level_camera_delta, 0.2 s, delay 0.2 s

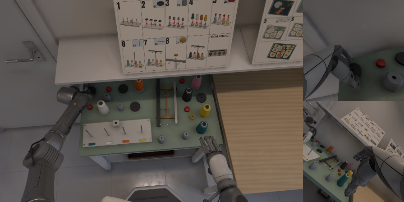R 219 937 187, -5 84 54, -22 -54 81, 104, tips 9 -10 133, 25 112 135, 7 113 135, -11 113 131. L -338 1142 582, 33 94 9, 25 0 -97, 29, tips 14 -19 125, 17 -80 124, 7 -47 70, -11 -45 62. Base. Camera 1884, 0 91 41, 100 0 0

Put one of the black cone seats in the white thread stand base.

R500500500500500500500t500500500i500500500m500500500r500500500 L500487497500500500486t501488497i502513496m500499498r500498498 B500500500
